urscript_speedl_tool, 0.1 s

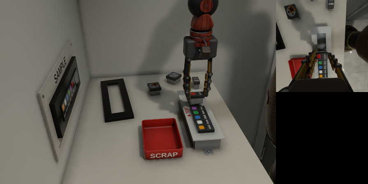R 168 438 752, -1 100 0, 100 1 3, 46. Camera 544, -3 50 87, 100 5 0

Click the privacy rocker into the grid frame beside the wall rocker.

speedl(in_tool([-0.003, 0.003, 0.014, 0.00, 0.00, 0.00]), a=5)
rq_move(193)
